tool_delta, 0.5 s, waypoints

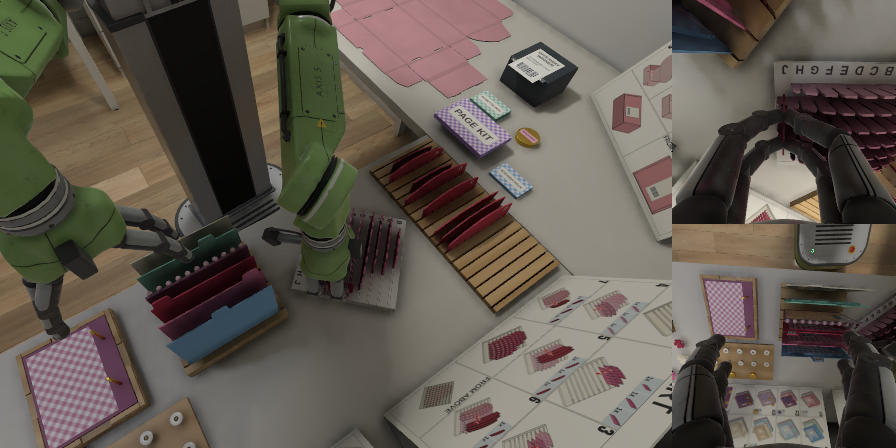R -235 425 177, 0 100 0, 78 0 62, 126, tips 18 -74 147, 18 74 147, -18 74 147, -18 -74 147. L 16 598 251, 10 99 -3, 21 0 98, 0, tips 19 5 145, 18 -6 146, -18 -6 145, -18 5 145. Base. Camera 654, 3 86 51, 100 -4 0

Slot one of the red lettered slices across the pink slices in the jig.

R500500500500500500500 L501499506500500500501t500484491i500525486m500525485r500476486
